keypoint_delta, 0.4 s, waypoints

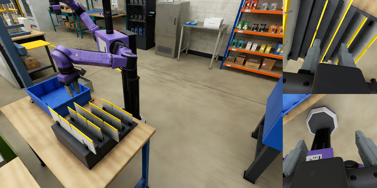R -641 218 1299, 0 100 0, -53 0 85, 94. L -368 460 675, 0 100 0, 41 0 91, 36. Base. Camera 763, 0 57 82, 100 1 0

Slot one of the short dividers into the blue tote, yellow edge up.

R500500500 L547585423510500494490500506 B500500500
